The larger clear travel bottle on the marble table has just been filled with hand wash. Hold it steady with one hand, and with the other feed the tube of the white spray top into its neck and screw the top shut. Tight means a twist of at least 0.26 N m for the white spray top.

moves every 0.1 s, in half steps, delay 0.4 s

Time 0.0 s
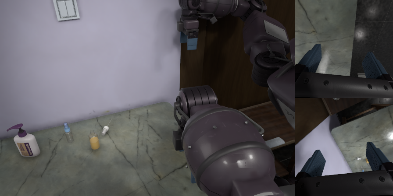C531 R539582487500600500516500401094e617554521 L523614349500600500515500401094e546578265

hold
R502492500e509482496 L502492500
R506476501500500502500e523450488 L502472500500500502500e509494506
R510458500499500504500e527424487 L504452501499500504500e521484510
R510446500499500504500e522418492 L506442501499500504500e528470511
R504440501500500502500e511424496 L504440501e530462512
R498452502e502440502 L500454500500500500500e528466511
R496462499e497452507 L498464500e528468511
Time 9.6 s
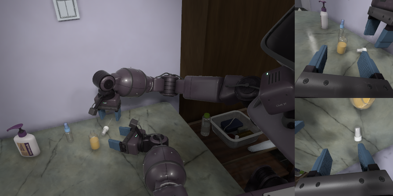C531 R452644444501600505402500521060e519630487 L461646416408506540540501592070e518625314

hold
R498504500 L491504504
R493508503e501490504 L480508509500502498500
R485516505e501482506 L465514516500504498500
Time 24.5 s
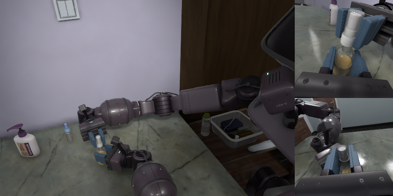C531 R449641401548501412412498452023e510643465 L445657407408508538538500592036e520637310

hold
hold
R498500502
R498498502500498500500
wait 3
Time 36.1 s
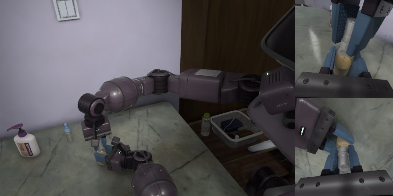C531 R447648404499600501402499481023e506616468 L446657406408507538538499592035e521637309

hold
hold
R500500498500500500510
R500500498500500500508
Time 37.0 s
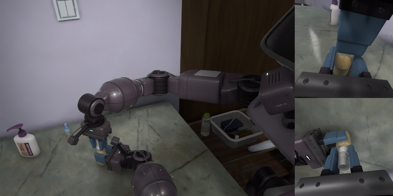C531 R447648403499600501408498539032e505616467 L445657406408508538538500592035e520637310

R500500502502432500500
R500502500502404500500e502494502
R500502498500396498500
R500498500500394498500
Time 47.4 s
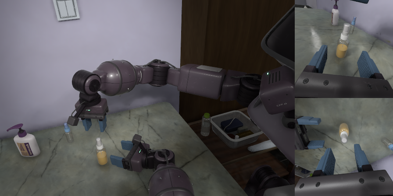C531 R447626404498600502401498515046e505603465 L465649398408508538538500592070e522634296

hold
hold
hold
hold
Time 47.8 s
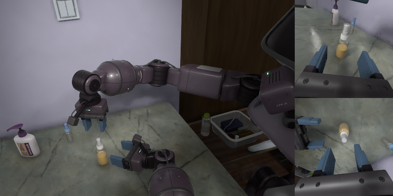C531 R447626404498600502401498515046e505603465 L465649399408508538538500592070e522634296

done
